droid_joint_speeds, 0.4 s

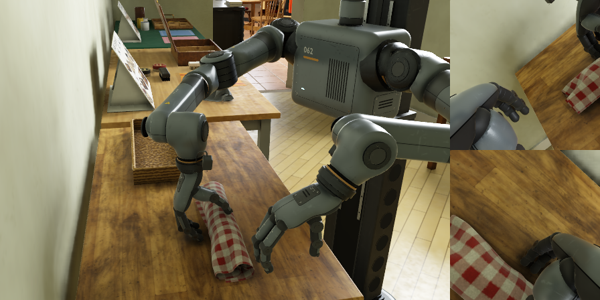R joints 81 8 -70 35 -98 85 -117, 566 120 42, -60 23 -77, 71 -29 -64, 69, tips 17 3 123, 27 89 125, 6 89 125, -16 89 121. L joints 12 75 -8 111 76 -61 3, 570 376 122, 1 0 -100, -92 39 -1, 74, tips 17 -1 124, 28 -92 125, 6 -92 125, -17 -92 121. Torso joints 598. Base. Camera 1006 827 578, -51 -76 -40, -83 55 1

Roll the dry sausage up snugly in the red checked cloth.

[0.05, 0.11, -0.07, 0.26, -0.10, -0.04, 0.19, 0.29, -0.001, 0.003, 0.000, 0.000, 0.000, 0.000, 0.000, 0.000, 0.000, 0.000, 0.000, 0.000, 0.00, 0.00, 0.00, 0.00, 0.00, 0.00, 0.00, 0.23, 0.000, 0.000, 0.000, 0.000, 0.000, 0.000, 0.000, 0.000, 0.000, 0.000, 0.000, 0.000, 0.000, 0.000, 0.000, 0.000]
